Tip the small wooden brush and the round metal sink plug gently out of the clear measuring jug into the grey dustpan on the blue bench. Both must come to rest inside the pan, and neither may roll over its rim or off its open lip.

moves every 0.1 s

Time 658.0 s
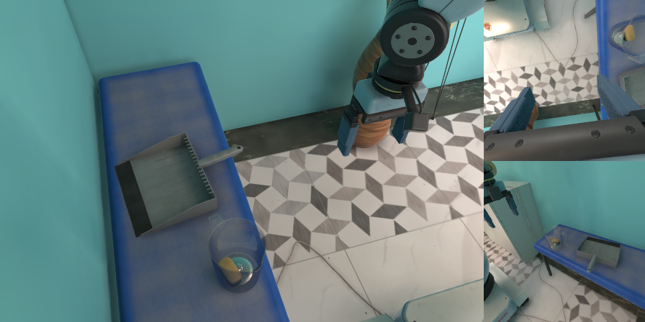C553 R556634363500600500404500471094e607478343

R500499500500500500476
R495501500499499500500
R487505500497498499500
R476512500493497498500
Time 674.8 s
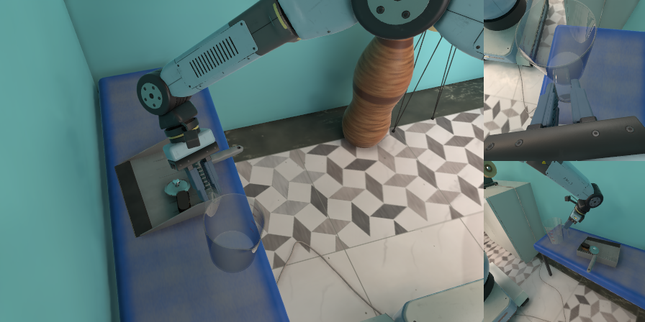C553 R484676363536577448419499442022e551566372

R507541487
R504535492499500499500
R502526497
R500518500
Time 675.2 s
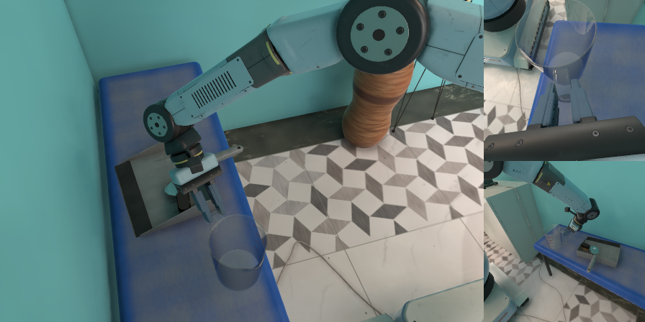C553 R486692359539574446419500442022e549579371

R500512500
hold
hold
R500498500
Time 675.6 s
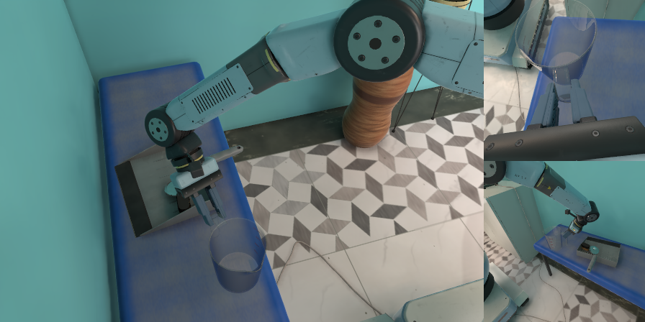C553 R486695359539575446419500442022e549583371

hold
hold
R500499501500500500540
R499499502500500500540
R498499503500500500540
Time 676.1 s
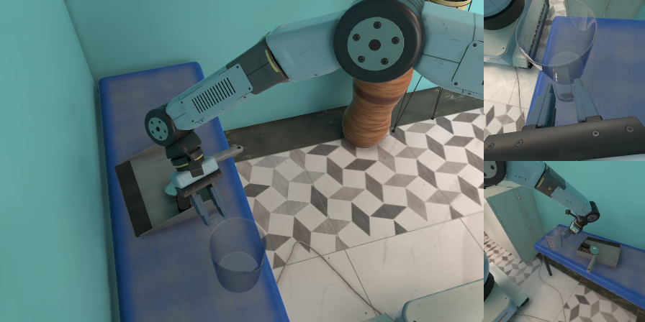C553 R486695360539574446419500442030e549583371

R497498503500500500540
R495497507500500500540
R492494512500500500540
R487488519500500500537
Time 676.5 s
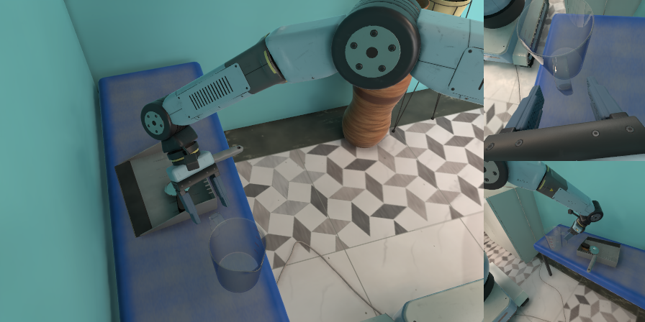C553 R483693364539574446419500442070e549586371

R483480524
R483470524
R486463520
R490459514
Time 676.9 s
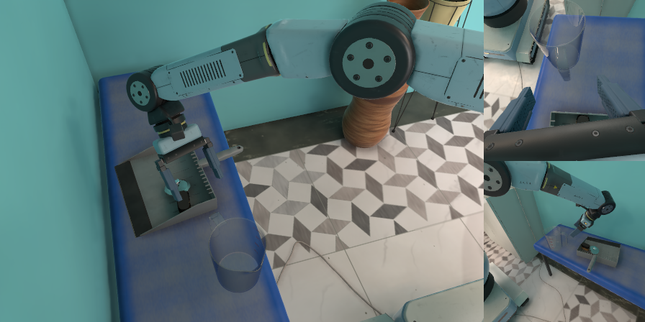C553 R476681373538575446419500442094e549591371

R494462508
R497469503
R499479501
R500489500
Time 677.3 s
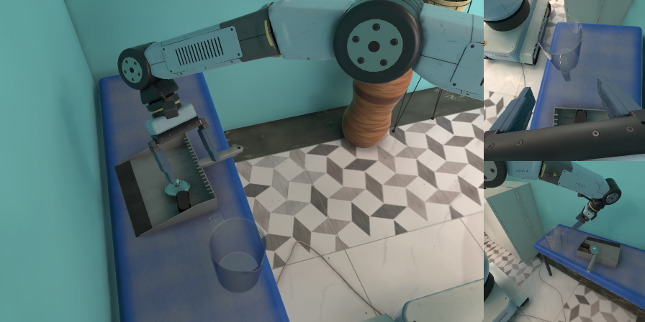C553 R475670375539575446419500442094e549585372

hold
hold
hold
hold
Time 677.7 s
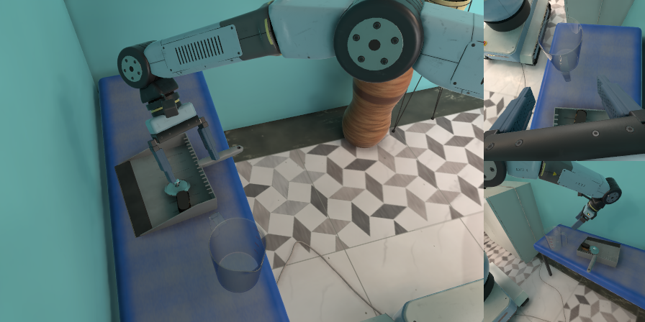C553 R475670375539574446419500442094e550584372

hold
hold
hold
hold
